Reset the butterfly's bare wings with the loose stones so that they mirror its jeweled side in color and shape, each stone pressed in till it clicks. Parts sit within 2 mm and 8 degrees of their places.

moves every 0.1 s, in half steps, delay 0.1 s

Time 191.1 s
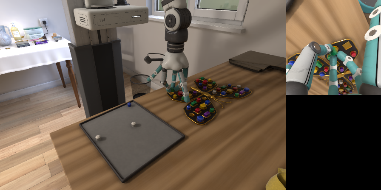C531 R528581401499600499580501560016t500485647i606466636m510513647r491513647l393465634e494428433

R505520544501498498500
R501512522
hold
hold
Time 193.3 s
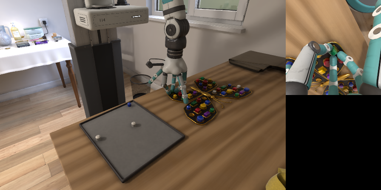C531 R529589409500600500579500561019t500483648i606466635m510514647r490514647l393465634e500432435

Rm501502500
Ri503499497l497499498
Rt500500499i505498496r500501500l496499497
R498492499i506498495l496499497
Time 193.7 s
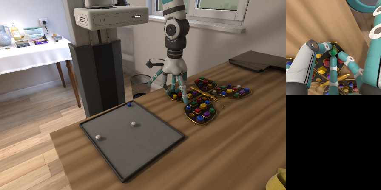C531 R529589409500600500579500561024t500480647i607466634m511516647r488516647l391464632e500432435

R498480499l498500498
R496474500t500505500i502499498m498497500r503496499l498500498
R494476499m497496500r503495499
R494486499t500505500m497495500r503495500
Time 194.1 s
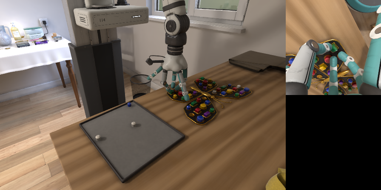C531 R529585409500600500579500561020t500483647i612464630m511515647r490515647l390464632e498429436

Rt500505500m497495500r503496500
R498500499t500505500m497495500r503496500
R498502499t500505500m496495500r503495500
Rt500505500m496495500r503495500
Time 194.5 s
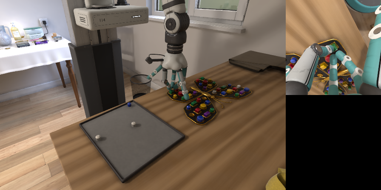C531 R529584409500600500579500561008t500489647i611464631m508510647r493510647l390464632e497428436

R497500501t500505500m495494501r504495500
R497502501t500503499m495494501r505494501
R497506501t500508496i501500499m493492494r507493495l499499499
R497510501t500518488i498501502m486484487r513485487l501500501
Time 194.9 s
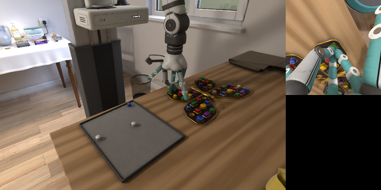C531 R529585409500600500579500561000t500493647i611464631m506506651r493506650l390464632e498429436

R497516501t500520486i494502505m485482485r515484484l506502505
R496522498t500512492i491503507m488487491r511489490l508503506
R495526498t500504497m492493495r507494495l507502506
R494528499t500502500i494502505m493494496r506494496l506502505
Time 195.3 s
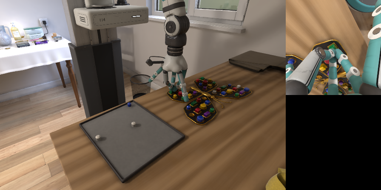C531 R529587409501600500579500561000t500498644i604466637m506505650r494506648l396466637e499430435

Ri497501502l503501502
Rt500502500i501500499l498499498
Ri504498497l494498495
Rl491497493
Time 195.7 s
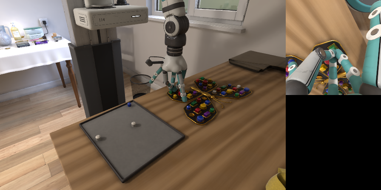C531 R529587409501600500579500561000t500499644i601468639m507506650r494507649l401468640e499431435

R495514498t500499500i503499497m494494496r505494496l490497492
R495490498t500493501i504499496m498501497r501500497l494498495
R485470494500502500500t500486502i506498495m504509499r497506498
R471458487500508500500t500485501i508497493m505510498r494511500l496499497
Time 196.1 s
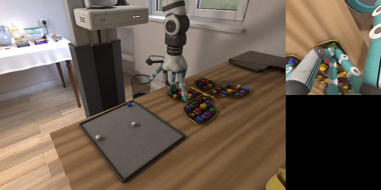C531 R529585409500600500579500561000t500494645i606466635m507506649r493507648l394465635e498430436

R451454478500512500500t500489501m506511500r496508499
R432458466500514500500m503505499r497505500
R419466460500516500500i503499497l495498495
R412480457500516500500i503499497
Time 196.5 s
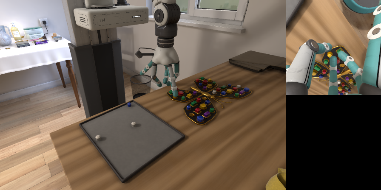C531 R517576403500600500585500553022t500481646i610464632m511516648r489515647l391465632e489422436

R411490454499516502500m500500499l497499497
R410496456499516502500i503499497
R414498457500516500500
R421500461500516500500
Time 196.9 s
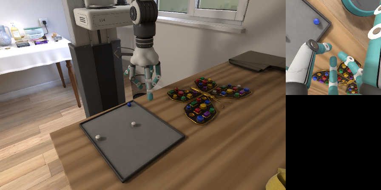C531 R498574393500600500591500542022t500481646i611464631m511515646r489515647l387463629e477420431

R436500467499514502500
R451498476499512502500
R469498486499508502500
R485498494
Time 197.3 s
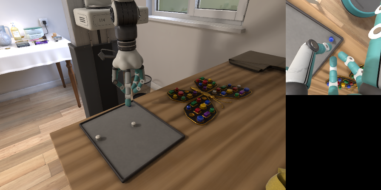C531 R485574387500600501594500533022t500481646i611464630m511516646r489515647l387463629e469420427

hold
hold
hold
R499530502
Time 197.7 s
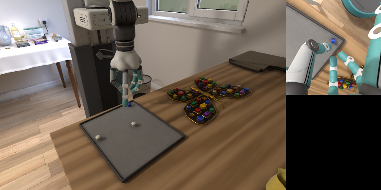C531 R485574386500600500595500533022t500481646i611464630m511516646r489515647l387463629e469420427

R499560502
R500564500
R500550500
R497532501
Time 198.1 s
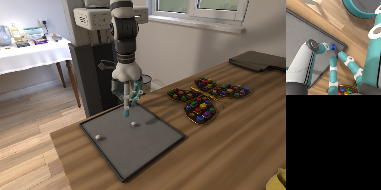C531 R485585386499600500595500533022t500481646i611464630m511516646r489515647l387463629e471427420

R497518503
R497508501
R499502502
hold
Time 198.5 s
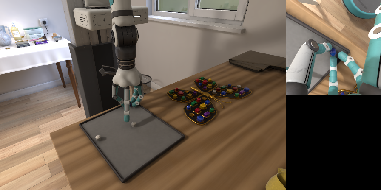C531 R485589386500600500595500533022t500481646i611464630m511516646r489515647l387463629e473430417

Rt500501500i501500499m499499500r501498500
Rt500504500m497496500r503496500
hold
Rt500504500m497496500r504496500
Rt500504500m497496500r504495500
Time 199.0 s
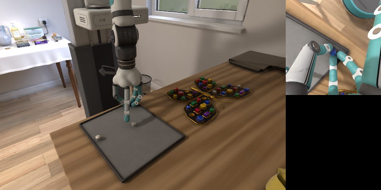C531 R485589386500600500595500533015t500484646i610464632m509513647r491512647l387463629e473430417

Rt500504500m497496500
Rt500501500m499499500r501498499
Rt500501499i501500499m499499499r502498498l502501502
Rl503501503
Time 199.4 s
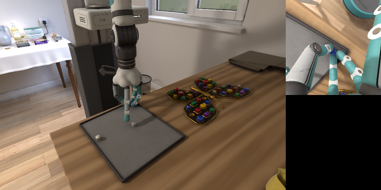C531 R485589386500600500595500533012t500485647i610464632m508511648r492511648l387463629e473430417

Rl504501504
Ri501500499r501498499
hold
Rt500502499l500500499
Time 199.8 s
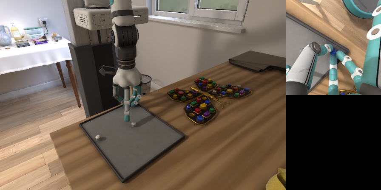C531 R485589386500600500595500533012t500485647i608465634m508511647r492511647l391464632e473430417

R497498501
R497492501
R499484502
R499478502
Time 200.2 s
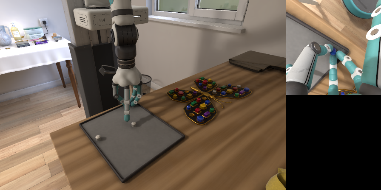C531 R485588386500600500595500533012t500485647i607465634m508511647r492511648l394465635e472430417

R501474503498502499500
R518472508498510499500
R539472515501520498500
R561476525501528498500
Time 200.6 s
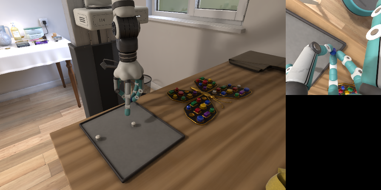C531 R488583387500600499596500528012t500485647i607465634m508511647r492511648l394466636e472426421

R575478533500532500500
R582484536500534500500
R582490536500534500500
R583496535501534498500
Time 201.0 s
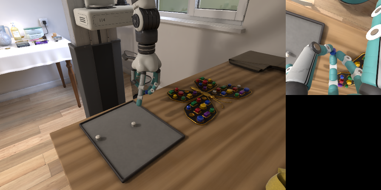C531 R504579394500600499600500504012t500485647i607465634m508511647r492511648l394466636e480423428

R583498535501534498500
R582500536501534498500
R583500535501534498500
R581502534501534498500
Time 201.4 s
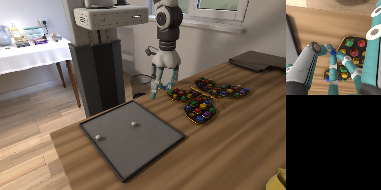C531 R523579402500600500598500478012t500485647i607465634m508511647r492511648l394466636e490425434

R579508533501534498500
R573514532501534498500
R564518528501534498500
R546518520501528498500i502499498m500499499r501499499
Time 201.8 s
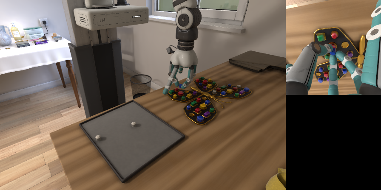C531 R540582409500600500589500454012t500485647i607465634m508511647r492511648l394466636e500429439

R529516513500522500500
R515508506500512500500
R504502502501504498500
hold
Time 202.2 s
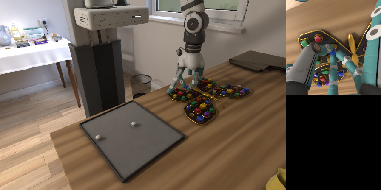C531 R546585411499600500582500442012t500485647i607465635m508511647r492511647l394466636e505433440

hold
hold
R497498501
hold
R496498500
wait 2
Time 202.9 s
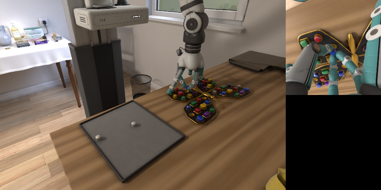C531 R546585411500600500582500442012t500485647i607465635m508511647r492511647l394466636e505433440

hold
R497506501
R497516501
R498516499
R498512499
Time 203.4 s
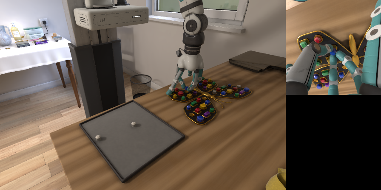C531 R546587411500600500582500442012t500485647i607465635m508511647r492511647l394466636e506434439

R497508501
R497504501
hold
hold
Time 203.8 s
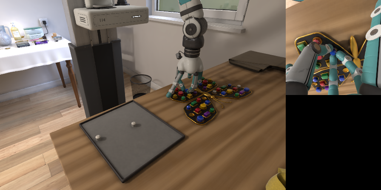C531 R546589411500600500582500442012t500485647i607465635m509511647r492511647l394466636e507436439

Ri502499498l497499497
Rt500501500i501500499m500499500r500499500l499500499
Rt500499500i501500500m500501500r500501500l499500500
Rm501501500r499501500
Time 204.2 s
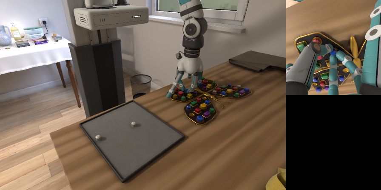C531 R546589411500600500582500442013t500485647i606466636m509511647r492511648l396466637e507436439

Rt500499500m501501500
Rt500498500i501500500m501501500r499501500
Rt500497500i499500501m502503500r498503500
Ri503499498r497504500l496499497
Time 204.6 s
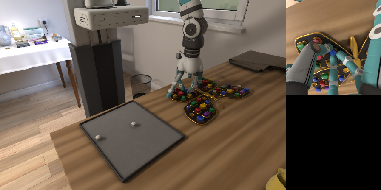C531 R546589411500600500582500442016t500483647i607465634m510512647r491512647l394466635e507436439

Ri504498496l495498496
Ri504498496r499501500l495498495
Rl497499497
R498486499i504499496
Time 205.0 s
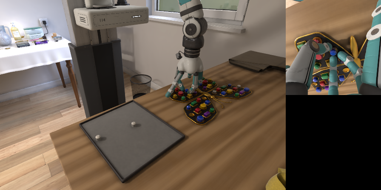C531 R546589411500600500582500442021t500481647i608465634m511515647r489515647l390464632e507436439

R498474499t500503500i505499495m498499500r502498500l496499496
R497474503t500506500m497496500r504495500
R496484505m497496500
R497492503t500506500m497495500r504494499
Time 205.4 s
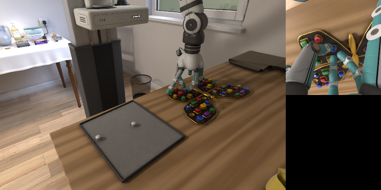C531 R546585411500600500582500442015t500485647i608465633m509513647r491513648l391465633e505433440

Rt500506500m496495500r504494499
R496500500t500506499r504495499
R497502501t500506499m496495499r504494501
R497502501t500505499m495494501r505495501
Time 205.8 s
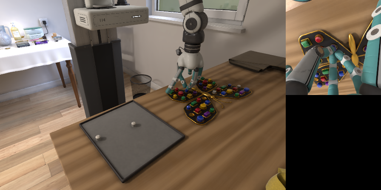C531 R545585411500600500582500442003t500492647i608465633m507508648r494507648l391465633e505433440

Rt500504498i504498496m495495498r504496497l497499497
R497504501t500513492i502499498m490489491r510488491l499499499
R497508501t500517489i497501502m488487487r513485489l503501503
R498514499t500509495i491503507m492493493r509491495l509503507
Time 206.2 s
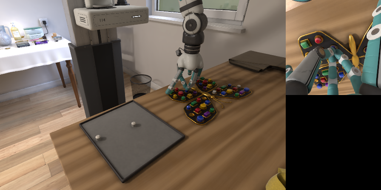C531 R545586412500600500582500442000t500495646i608465633m506505648r494505649l391465633e505433440

R497518501t500503499m496497497r506496498l508503506
R497522503t500505498i499500500m494496496r507495496l503501503
R497528503i506498495
Ri509497493m494495496l498499498
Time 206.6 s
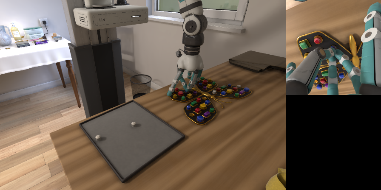C531 R546587411500600500582500442000t500496646i598468641m506506648r494505650l398467639e506434439

R497528501i510497493r507494496l497499498
hold
hold
R497504501t500503498i504499497m495496496r506495496l498499498
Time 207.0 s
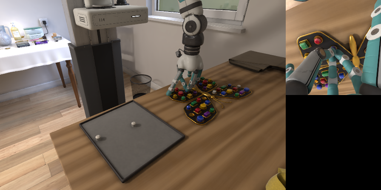C531 R546587411500600500582500442000t500496646i606465635m506506648r494505650l395466636e506435439

R494480499t500496500i504499497m499501498r501502498l496499497
R483462490t500489500i505498496m504508499r497507497
R466452474t500487501m505509500r498507496l495499496
R445454456t500489501i503499497m504508500r496509498
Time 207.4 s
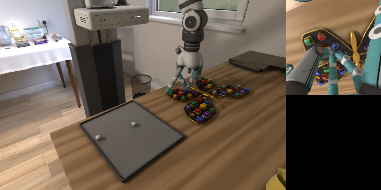C531 R544582410500600500582500442006t500489646i611464631m508509646r493507648l393465635e503431440

R433460444l496499497
R425474438l496498496
R422486435
R422494435
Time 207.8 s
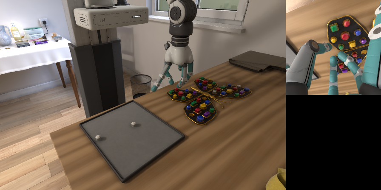C531 R529575397500600500582500442021t500481647i611464631m511515647r490515646l390464632e493425436

R422496435l497499497
R420498434
R421500432
R420500434
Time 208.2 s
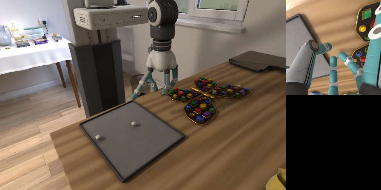C531 R512574383501600501582500442022t500481647i611464631m511515647r489515646l389464631e483425428

R422498435
R422498435
R422500435
R422500435
